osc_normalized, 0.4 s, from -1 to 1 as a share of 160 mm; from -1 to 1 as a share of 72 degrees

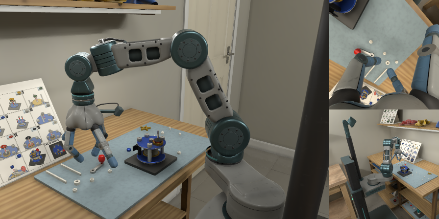R 518 149 101, -1 0 -100, 11 99 0, 28, tips 0 -24 157, 124 0 138, 0 24 157, -124 0 138. Base. Camera -105 641 507, 55 -77 -32, -81 -58 2

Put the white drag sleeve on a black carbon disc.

[0.076, 0.164, -0.211, -0.006, -0.001, 0.060, 0.65, 0.000, 0.000, 0.000, 0.000, 0.000, 0.000, 0.000, 0.000, 0.000, 0.000, 0.000, 0.000, 0.000, 0.000, 0.000]
